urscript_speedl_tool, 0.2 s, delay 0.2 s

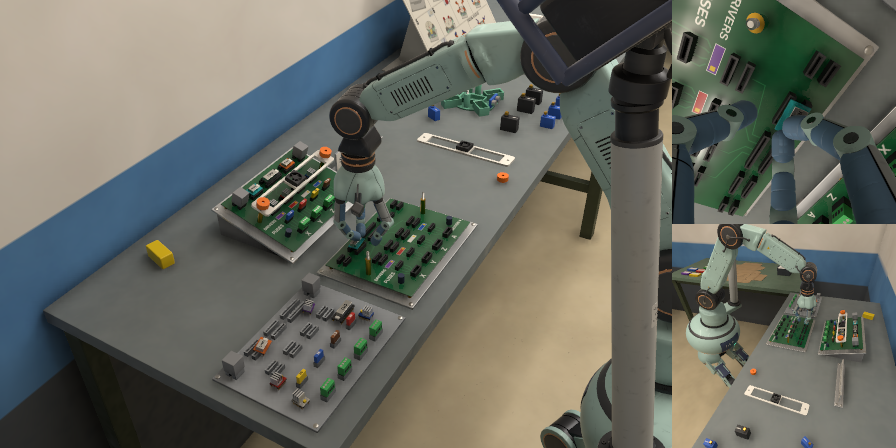R 1 773 1036, -2 100 0, -84 -1 54, 15, tips 0 -32 147, 6 4 145, -7 3 146. Base. Camera 820, -3 59 81, 100 6 0

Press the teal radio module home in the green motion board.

speedl(in_tool([0.000, 0.000, 0.032, 0.00, 0.00, 0.00]), a=5)
rq_move(231)
set_thumb([0.000, 0.000, 0.000])
set_index([0.000, 0.000, 0.000])
set_middle([0.000, 0.000, 0.000])
set_base([0.000, 0.000, 0.00])
